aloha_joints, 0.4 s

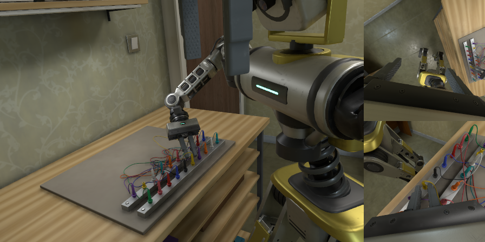R joints 76 115 -114 115 133 -64 -117, 175 -355 866, 1 74 -67, 100 -1 0, 17. L joints 160 40 -113 101 145 -106 58, 295 173 1268, 0 0 -100, 0 -100 0, 110. Torso joints 407. Base. Camera 411 460 1312, -24 -90 -36, -95 29 -10
[2.785, 0.697, -1.969, 1.765, 2.527, -1.845, 1.018, 1.00, 1.322, 2.004, -1.995, 2.010, 2.325, -1.124, -2.037, 0.16, 0.407, 0.000, 0.000, 0.000]

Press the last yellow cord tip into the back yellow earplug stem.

[2.784, 0.696, -1.969, 1.765, 2.527, -1.844, 1.018, 1.00, 1.266, 2.046, -1.836, 1.943, 2.362, -1.303, -1.833, 0.16, 0.407, 0.000, 0.000, 0.000]
